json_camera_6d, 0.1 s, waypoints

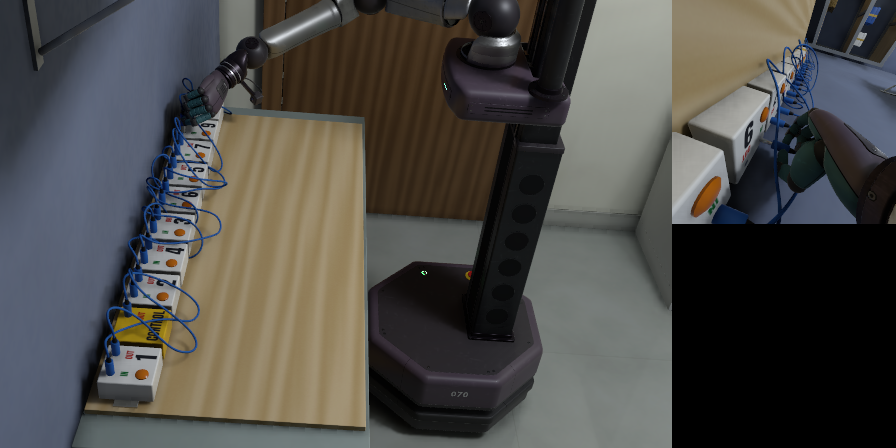R -361 -244 1922, -91 40 9, 19 61 -77, 1, tips 18 35 106, 18 57 108, 6 45 64, -10 42 57, -22 41 52. Base. Camera 1111, 7 -79 -61
{"arm": {"position": [-0.361, -0.244, 1.922], "rotation": [0.362, 0.686, 0.632, 0.192, 0.608, -0.770], "gripper": 0.001, "thumb": [0.018, 0.035, 0.106], "index": [0.018, 0.057, 0.108], "middle": [0.006, 0.045, 0.064], "ring": [-0.010, 0.042, 0.057], "little": [-0.022, 0.041, 0.052]}, "base": [0.000, 0.000, 0.000]}

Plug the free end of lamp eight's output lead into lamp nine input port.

{"arm": {"position": [-0.361, -0.234, 1.930], "rotation": [0.367, 0.680, 0.634, 0.191, 0.612, -0.767], "gripper": 0.000, "thumb": [0.021, 0.061, 0.089], "index": [0.024, 0.032, 0.089], "middle": [0.006, 0.045, 0.063], "ring": [-0.010, 0.043, 0.056], "little": [-0.021, 0.041, 0.051]}, "base": [0.000, 0.000, 0.000]}
